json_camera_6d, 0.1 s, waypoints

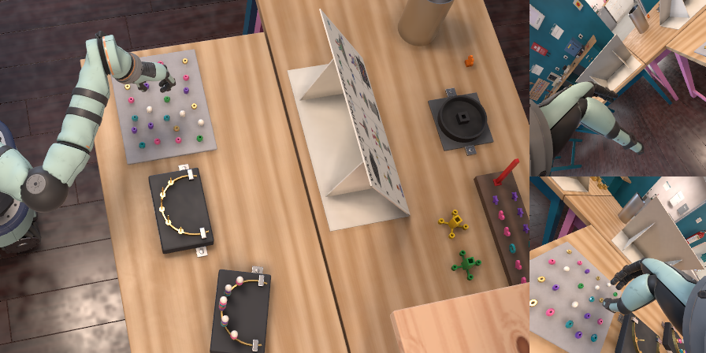R -244 -196 1935, -10 38 92, 98 -14 16, 26, tips 13 20 104, 20 58 105, 5 59 105. L -456 -672 1918, -10 38 92, -93 28 -21, 81, tips 13 10 103, 18 -89 104, 3 -90 105. Base. Camera 1874, 9 -38 -92
{"right": {"position": [-0.244, -0.196, 1.935], "rotation": [-0.186, -0.915, 0.357, 0.977, -0.136, 0.162], "gripper": 0.026, "thumb": [0.013, 0.020, 0.104], "index": [0.020, 0.058, 0.105], "middle": [0.005, 0.059, 0.105]}, "left": {"position": [-0.456, -0.672, 1.918], "rotation": [0.343, 0.882, -0.324, -0.934, 0.285, -0.214], "gripper": 0.081, "thumb": [0.013, 0.010, 0.103], "index": [0.018, -0.089, 0.104], "middle": [0.003, -0.090, 0.105]}, "base": [0.000, 0.000, 0.000]}

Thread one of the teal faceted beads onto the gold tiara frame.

{"right": {"position": [-0.235, -0.175, 1.972], "rotation": [-0.152, -0.920, 0.362, 0.984, -0.107, 0.142], "gripper": 0.012, "thumb": [0.012, 0.020, 0.104], "index": [0.020, 0.057, 0.105], "middle": [0.005, 0.058, 0.105]}, "left": {"position": [-0.456, -0.672, 1.919], "rotation": [0.343, 0.882, -0.324, -0.934, 0.285, -0.214], "gripper": 0.081, "thumb": [0.013, 0.010, 0.103], "index": [0.018, -0.089, 0.104], "middle": [0.003, -0.090, 0.105]}, "base": [0.000, 0.000, 0.000]}
